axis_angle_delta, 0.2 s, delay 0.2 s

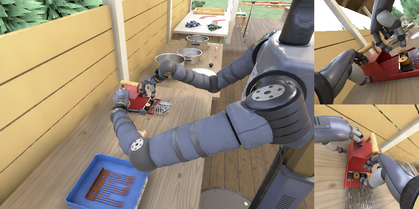R 562 -132 79, 3 -1 -100, 94 -33 3, 33, tips 15 23 124, 24 71 125, 6 71 125, -10 41 65, -22 39 59. L 656 -68 67, 35 -63 -69, -33 61 -72, 48, tips 15 -15 124, 21 -79 126, 4 -79 125, -13 -79 122, -28 -81 110. Base. Camera 157 630 628, 35 -74 -57, -91 -42 0

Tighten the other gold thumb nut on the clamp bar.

right position: 0.4 -2.1 -0.6; rotation: 0.00 0.02 1.00 26.0; gripper: 3.3; thumb: 0.0 0.0 0.0; index: 0.0 0.0 0.0; middle: 0.0 0.1 0.0; little: 0.0 0.0 0.0
left position: 0.1 -0.1 -1.6; rotation: 0.74 0.67 0.08 2.3; gripper: 3.3; thumb: 0.0 0.0 0.0; index: 0.0 0.2 -0.1; middle: 0.1 1.8 -0.3; ring: 0.0 0.0 0.0; little: 0.0 0.0 0.0
base: 0.0 0.0 0.0
